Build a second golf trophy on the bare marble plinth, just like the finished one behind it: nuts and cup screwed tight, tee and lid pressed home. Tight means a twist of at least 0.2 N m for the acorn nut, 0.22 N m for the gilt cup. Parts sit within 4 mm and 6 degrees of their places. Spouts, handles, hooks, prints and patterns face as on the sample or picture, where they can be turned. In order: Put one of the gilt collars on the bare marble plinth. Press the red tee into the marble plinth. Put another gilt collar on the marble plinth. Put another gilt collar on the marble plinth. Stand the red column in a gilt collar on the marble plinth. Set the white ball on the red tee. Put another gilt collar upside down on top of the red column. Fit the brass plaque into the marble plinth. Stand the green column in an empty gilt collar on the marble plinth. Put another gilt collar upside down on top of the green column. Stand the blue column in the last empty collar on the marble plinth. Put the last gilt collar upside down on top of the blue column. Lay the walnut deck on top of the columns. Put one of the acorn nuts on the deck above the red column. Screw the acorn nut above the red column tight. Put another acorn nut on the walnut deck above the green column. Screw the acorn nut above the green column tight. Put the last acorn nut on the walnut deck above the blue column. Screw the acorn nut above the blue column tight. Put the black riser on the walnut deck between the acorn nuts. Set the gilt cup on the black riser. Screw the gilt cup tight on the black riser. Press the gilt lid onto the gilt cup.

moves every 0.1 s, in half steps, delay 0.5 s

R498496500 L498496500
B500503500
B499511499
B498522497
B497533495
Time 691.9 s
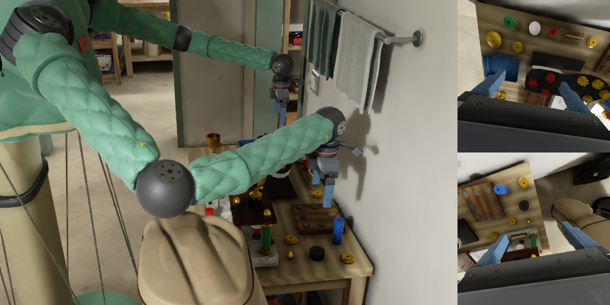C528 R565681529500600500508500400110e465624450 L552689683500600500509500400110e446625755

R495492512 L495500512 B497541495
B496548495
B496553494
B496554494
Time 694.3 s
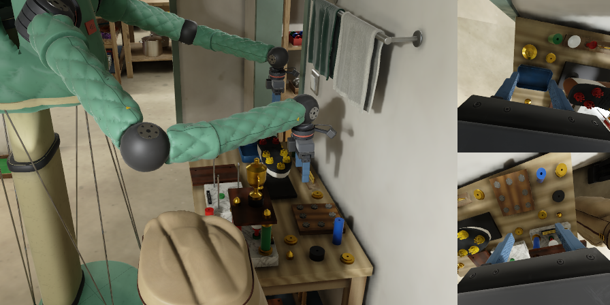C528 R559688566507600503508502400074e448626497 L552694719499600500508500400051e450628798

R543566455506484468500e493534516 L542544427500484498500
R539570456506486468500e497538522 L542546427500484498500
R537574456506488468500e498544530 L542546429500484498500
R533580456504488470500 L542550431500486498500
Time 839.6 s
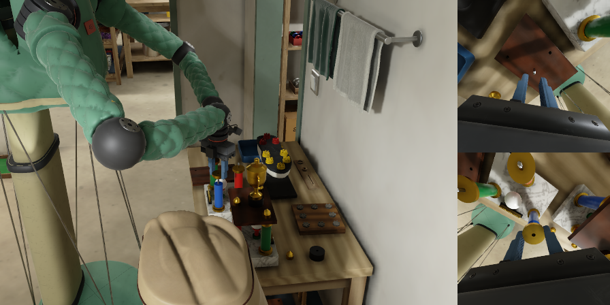C528 R492703593500600500579500439040e437616484 L485724665500600500423500436024e446650783

R498518502 L496540500
R498520502 L496548500
R498516502 L496546500e499514486
R498510502 L498538502e501510488
R498504502 L498528502e499510490
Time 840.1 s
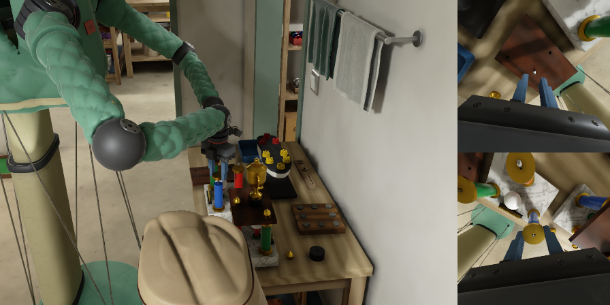C528 R492704593500600501579500439040e436617484 L486725665500600500423500436024e446651783

L498516500e500508492
L498508500e502506492
Le504502494
hold
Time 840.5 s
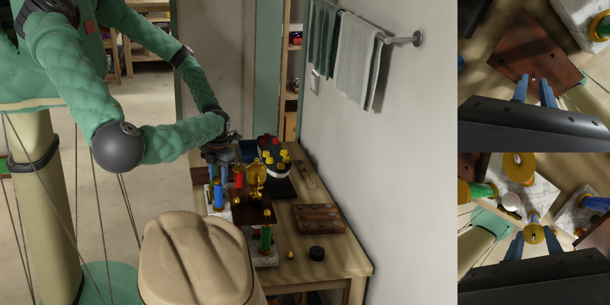C528 R492709593501600501579500439040e436619484 L485735664500600500423500436024e444654781

hold
R498498502500500500515 L498498502498500500476
hold
hold
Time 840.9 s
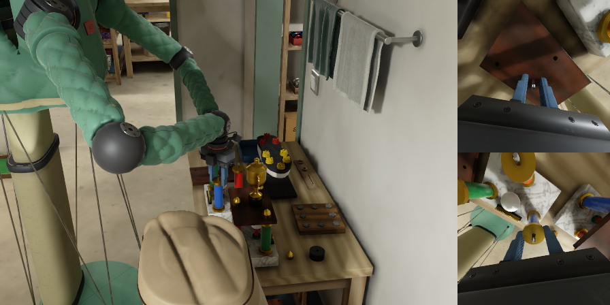C528 R492709593501600501579500439040e436619484 L485739664500600500423500436024e444655780

hold
hold
hold
R496480500 L496478500500498500500
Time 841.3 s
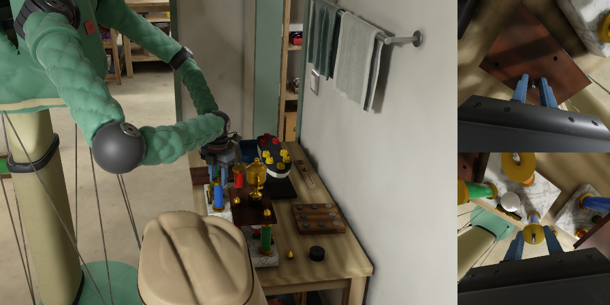C528 R492709593501600501579500439046e436619485 L485739664500600499423500436011e443655780

R496464498498500500483 L496454500500496500500
R495456490496494498500 L498426502500486500500
R493458478494490498500 L500408506500476500500
R488466461492484496500 L503398512500466500500e511476515
R483480445490480497500e483466477 L505398516500460500500
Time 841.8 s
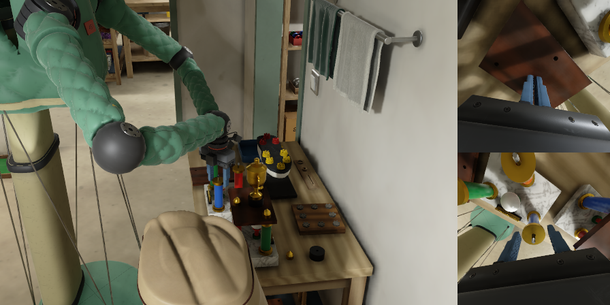C528 R492708593501600501579500439055e436618484 L485738664500600500423500436005e444655781

R478498431484472495500 L509400516500456500500
R475512421480464495500 L513404511500452500500
R473530417476458497500 L516418497500456500500
R479542413470454498500 L517430481500460500500
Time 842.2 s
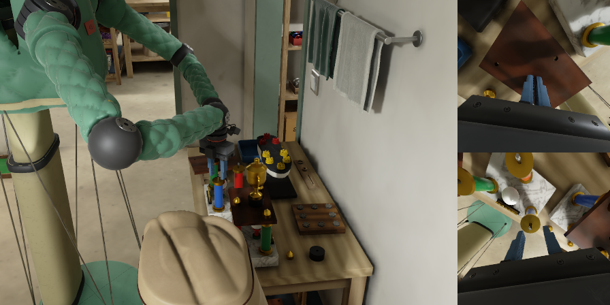C528 R491701589502600498582497443038e435615482 L485723665500600500432500427005e444652783

R487550419468452500500 L516446463500460500500
R493556420466452502500 L515458445500458500500
R499560422466452504500 L516470425500452500500e537526420
R506560426468456504500 L513478411500448500500e536532404
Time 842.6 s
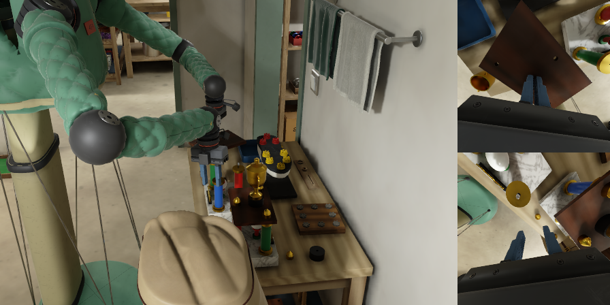C528 R485703571507598484594488469038e426607474 L488700667500600500464500407005e446648786

R512560427468460506500 L510486403500446498500e534532398
R514556433472466508500 L506494403500448498500e543508407
R515548441476474505500 L504498402498450498500e542504405
R513536457484482503500 L504500406498454498500e526518402
